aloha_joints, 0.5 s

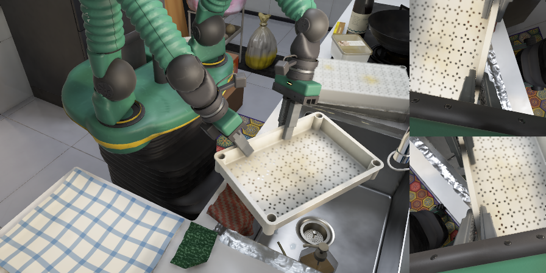R joints -20 -3 -27 133 42 40 72, 424 -129 325, 32 41 -85, 91 -37 17, 10. L joints -15 18 4 102 18 52 76, 469 -18 324, 6 -30 -95, -91 37 -17, 10. Torso joints 490. Base. Camera 741 -687 901, -47 60 -65, 79 62 0
[-0.270, 0.306, 0.078, 1.788, 0.309, 0.907, 1.334, 0.10, -0.353, -0.053, -0.475, 2.326, 0.725, 0.692, 1.251, 0.10, 0.490, 0.000, 0.000, 0.000]

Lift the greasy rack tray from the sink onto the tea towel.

[-0.268, 0.304, 0.078, 1.792, 0.312, 0.903, 1.328, 0.00, -0.354, -0.060, -0.475, 2.337, 0.735, 0.680, 1.238, 0.00, 0.491, -0.031, 0.009, -0.278]
